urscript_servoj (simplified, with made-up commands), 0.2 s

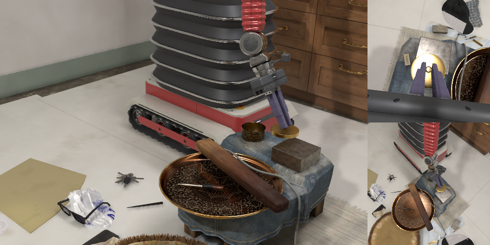R joints 34 94 73 122 22 22, 593 -287 334, 51 3 -86, 6 -100 0, 14. Camera 1366 -1481 981, -65 63 -42, 69 72 0
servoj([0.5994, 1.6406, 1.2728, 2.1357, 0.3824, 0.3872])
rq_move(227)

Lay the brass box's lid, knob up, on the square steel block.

servoj([0.5749, 1.6889, 1.1112, 1.8767, 0.3310, 0.6761])
rq_move(255)
